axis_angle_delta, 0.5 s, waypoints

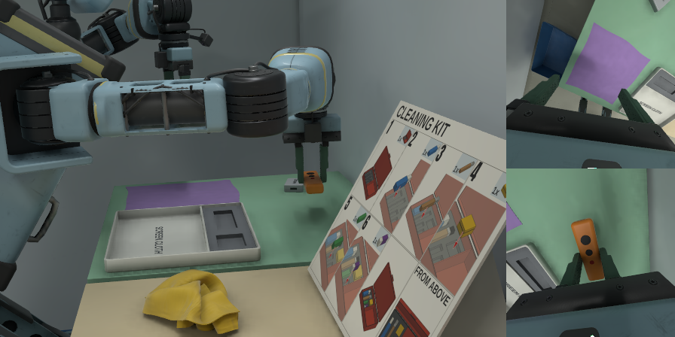R 570 -207 81, 1 1 -100, 93 -38 0, 33. L 409 141 210, 0 0 -100, 0 -100 0, 110. Base. Camera -57 -1424 412, 37 90 -22, 92 -39 -4

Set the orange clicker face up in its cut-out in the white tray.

right position: -15.9 1.1 -0.2; rotation: -0.01 0.12 0.99 5.2; gripper: 2.8
left position: 0.0 0.0 0.0
base: 0.0 0.0 0.0
